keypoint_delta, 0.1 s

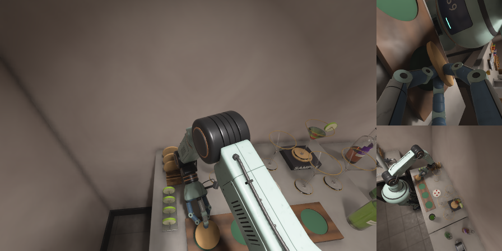R 59 689 236, 30 50 -82, -73 -43 -53, 4, tips 0 -9 145, 13 7 147, -6 2 145. Base. Camera 751, 0 66 75, 100 0 0

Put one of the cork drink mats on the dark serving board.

R501500499496499498503503503t500499500i501500500m499501500
